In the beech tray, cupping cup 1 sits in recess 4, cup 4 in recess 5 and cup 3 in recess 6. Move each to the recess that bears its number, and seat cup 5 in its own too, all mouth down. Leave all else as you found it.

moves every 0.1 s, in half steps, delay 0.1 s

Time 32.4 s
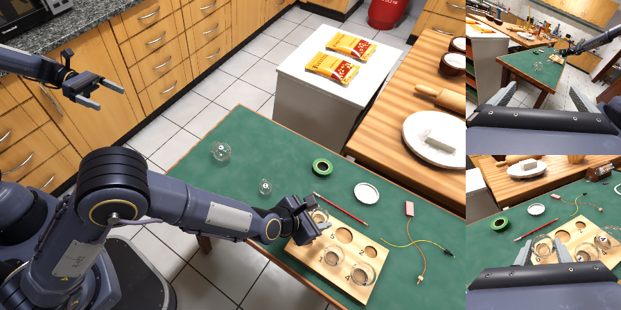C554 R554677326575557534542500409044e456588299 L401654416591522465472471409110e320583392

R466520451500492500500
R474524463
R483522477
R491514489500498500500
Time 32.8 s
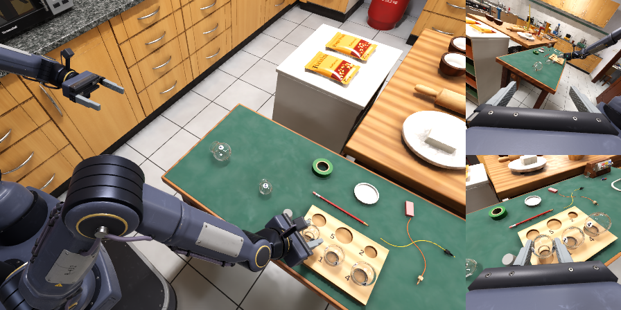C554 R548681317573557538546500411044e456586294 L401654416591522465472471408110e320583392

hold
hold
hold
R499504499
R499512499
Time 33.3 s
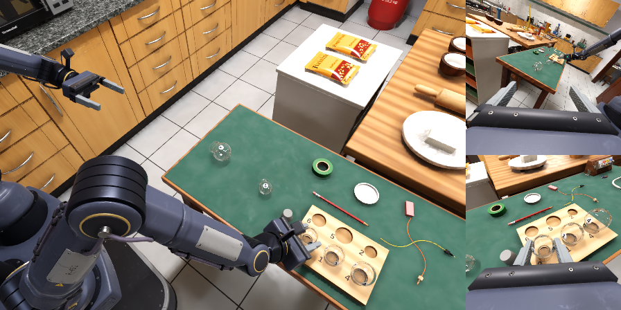C554 R547682316573557538547500412044e456587294 L401655416591522465472471408110e320583392

R499516499
R499514499
R499512499
R499510499
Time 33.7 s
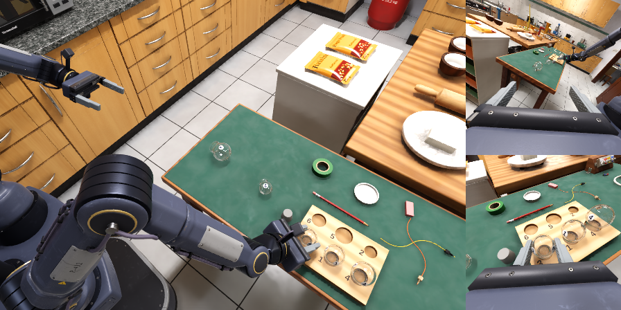C554 R547685317573557538547500412044e458589296 L401655416591522465472471408110e320583392

hold
hold
hold
R500498500501500501510
hold
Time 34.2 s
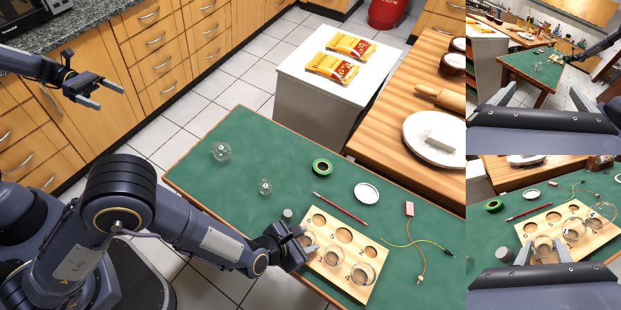C554 R547687316573557538547500412044e459590297 L401654416591522465472471408110e320583392

R499498499
hold
hold
hold
hold
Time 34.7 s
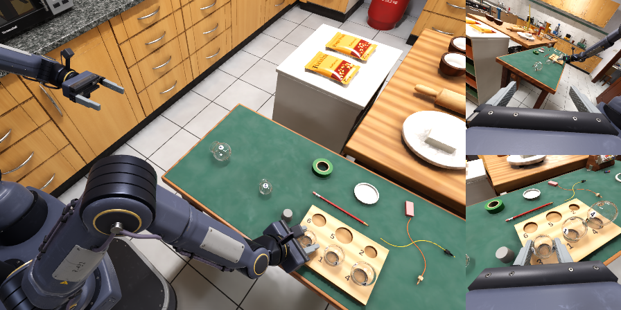C554 R547687317572557538547501412044e459590296 L401655416591522465472471408110e320583392

hold
hold
hold
R491482495
R483462492
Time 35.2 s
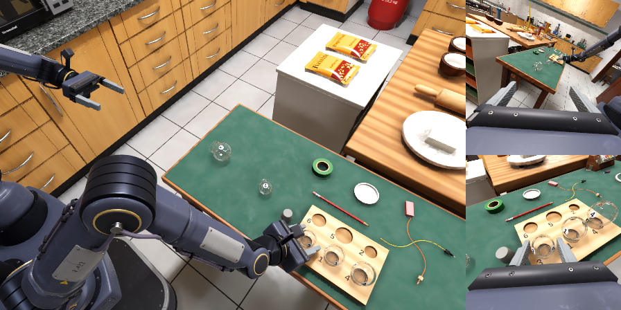C554 R547687317572557538547501412054e459590296 L401655416591522465472471408110e320583392

R471442496497494500500
R463440505496486499520
R453448525493474499500
R447466544492466500500
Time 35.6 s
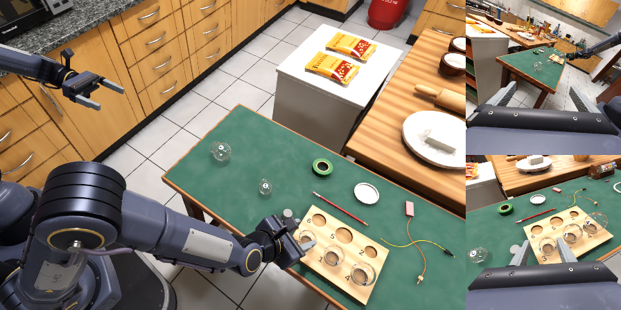C554 R541675317570558542553498415054e451582289 L401654416591522465472471409110e320583392

R448482553492464500500
R448488558493462499500
R451494558493460499500
R452496559492460500500
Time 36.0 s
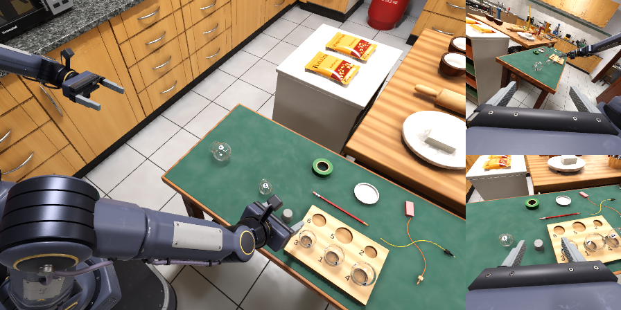C554 R530672329557561555573493432074e446578281 L401655416591522465472471409110e320583392

R454498558490462499500
R452498559490460499500
R454500555492460500500
R455502554492462500500
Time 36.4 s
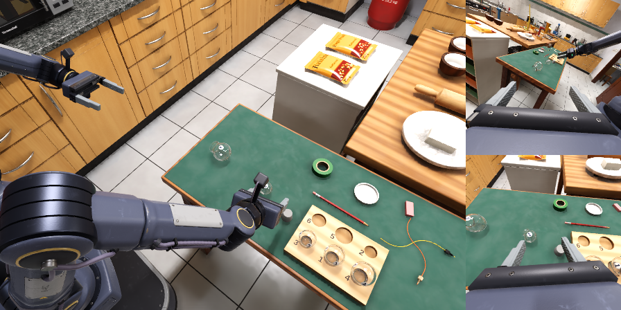C554 R521671341540565565589489456074e446577282 L401655416591522465472471408110e320583392

R456502555493462499500
R456500555493462499500
R456500555490460499500
R455500554490462499500
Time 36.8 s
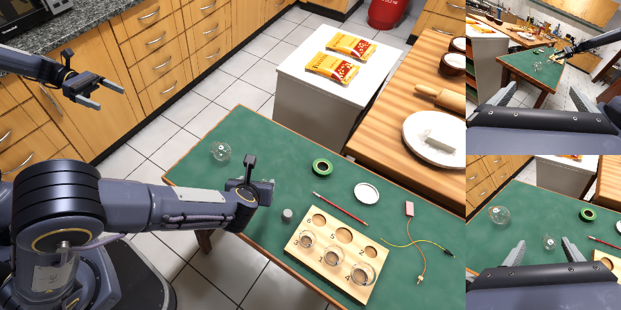C554 R512672353521569569598487483074e446578287 L401655416591522465472471408110e320583392

R455500554492462500500e501510541
R455500554493462499500e501512544
R456500555493462499500
R454500555492462500500
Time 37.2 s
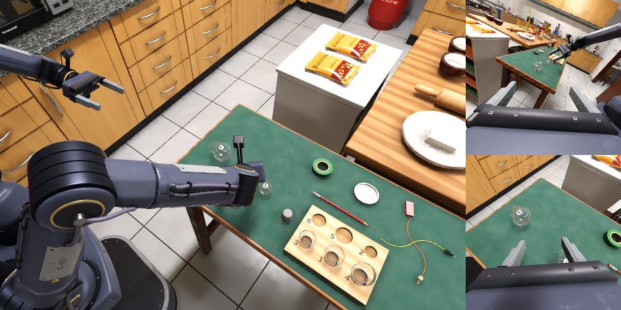C554 R503672363504573568599486509074e446580295 L401655416591522465472471408110e320583392

R451500558490460499500
R452500559491462498500
R455500556493466499500
R460500548494470500500
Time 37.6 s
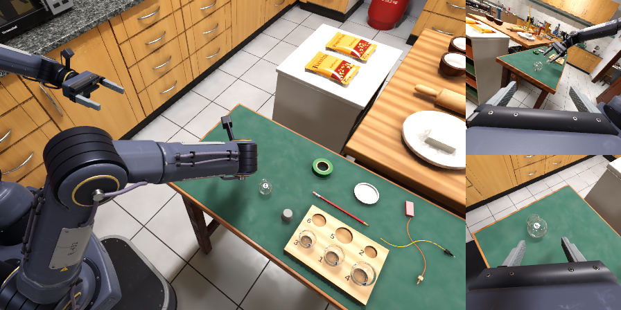C554 R493673377485578561591487540074e447583304 L401655416591522465472471408110e320583392

R468500536494476500500
R476500527497484500500
R488500513499492499500
hold
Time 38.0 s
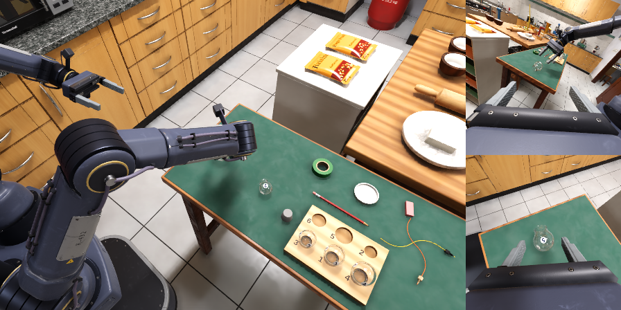C554 R487673385476580555584489553074e447587311 L401655416591522465472471408110e320583392

hold
R500498497
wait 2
R499518504
R498536509
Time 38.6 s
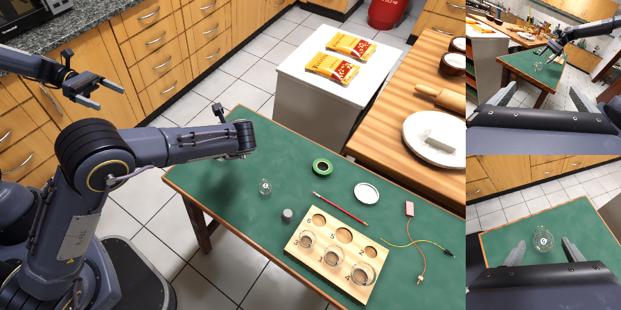C554 R487673385476580555584488554074e447587311 L401655416591522465472471409110e320583392

R498548511500498503500
R496546510
R495546512
R495542512501500499491
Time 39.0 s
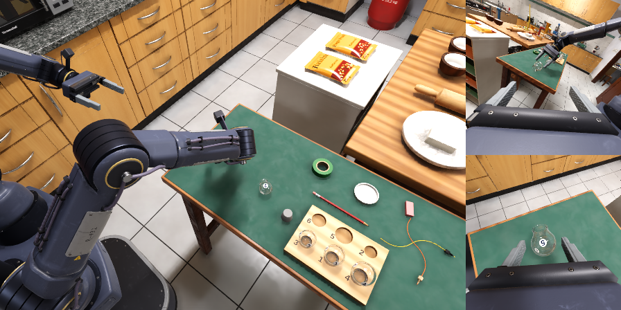C554 R486683387474580554583490555074e450591315 L401655416591522465472471409110e320583392

R498534509
R499520504
R499506501
hold
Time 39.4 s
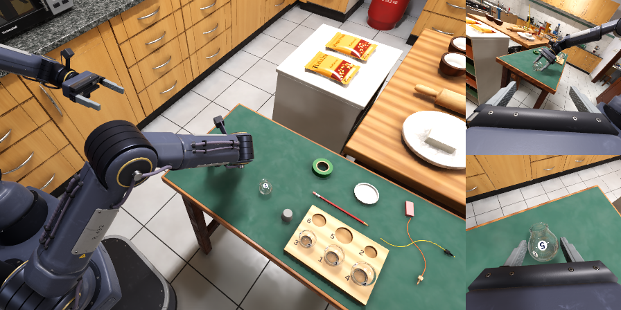C554 R486689389475580555583489555065e452595318 L401655416591522465472471409110e320583392

hold
R500498500500500500487
hold
hold
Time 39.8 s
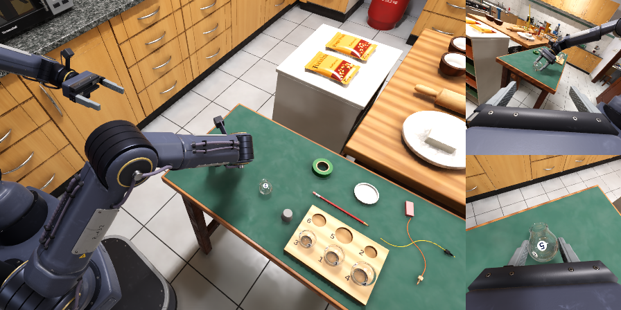C554 R486690390475580555583489555059e452595318 L401655416591522465472471409110e320583392

hold
hold
R499498499500500500504
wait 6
R500482497
R500464497
R503444494498496493500
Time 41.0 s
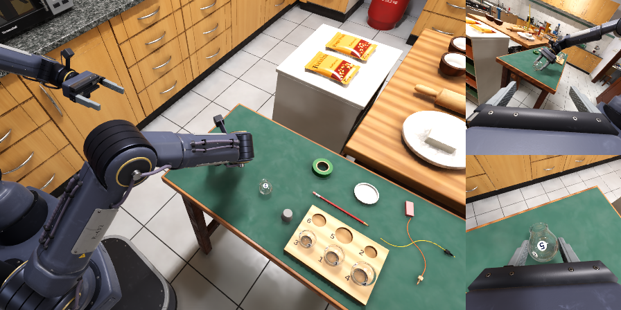C554 R486688390475580555583489554059e452595318 L401655416591522465472471409110e320583392

R509430490495490485500
R526420477493484475500e467468489
R542420465491482471500
R555436453491480471500
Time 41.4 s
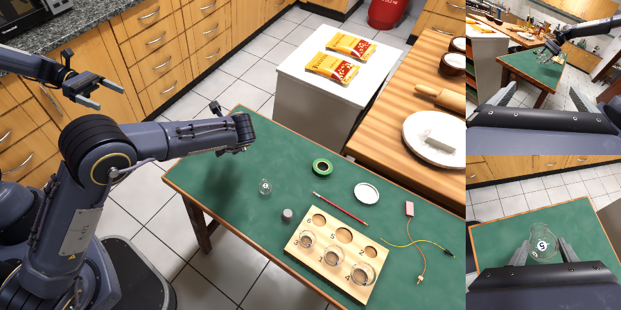C554 R490673386481585550576481562059e446588315 L401655416591522465472471409110e320583392

R568452445491480471500
R573472439490480469500
R576482439490480469500
R574492438490480469500
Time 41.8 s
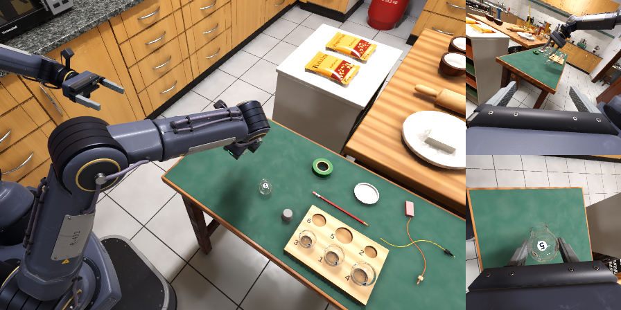C554 R504664375494591541561471574059e445585311 L401655416591522465472471409110e320583392

R573498439490480469500
R573498439491480468500
R572498441491482468500
R572498441490482469500
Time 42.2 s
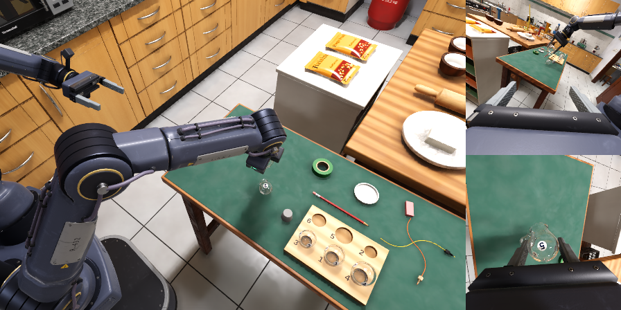C554 R519664362509593535542465584059e448585308 L401655416591522465472471409110e320583392

R572498441490480469500
R575498441490480469500
R573498442491480471500e516506488
R575496441491480468500e518508486
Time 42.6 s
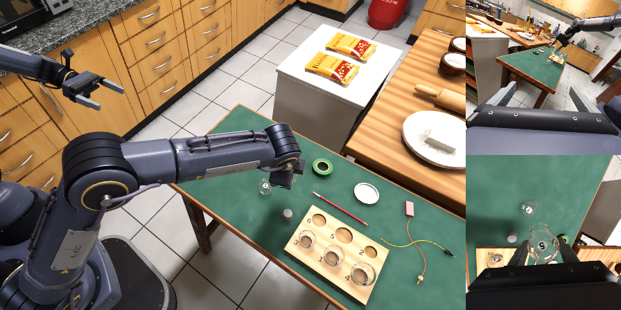C554 R535664350524592530521464591059e451586304 L401655416591522465472471408110e320583392

R572498441491480468500e519508482
R572498441491482471500
R576498439491482471500
R576504439491480468500
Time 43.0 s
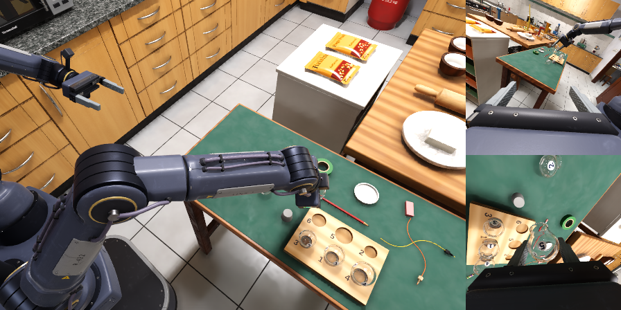C554 R549664339538588529502468595059e455588300 L401655416591522465472471409110e320583392

R576510439491480468500
R573522439493480469500
R570538442491482471500
R553552456493486478500
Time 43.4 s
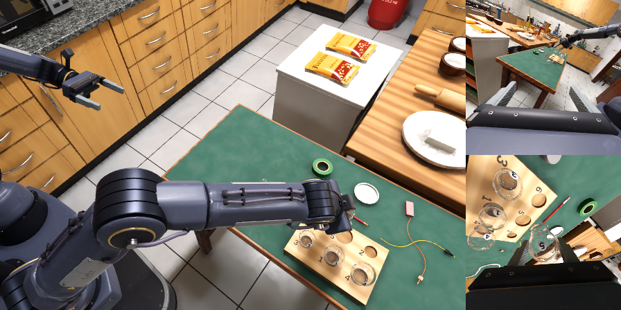C554 R567668325554579530480477595059e462592293 L401655416591522465472471408110e320583392

R530558476496492486500
R511546491
R500534497
R497516500
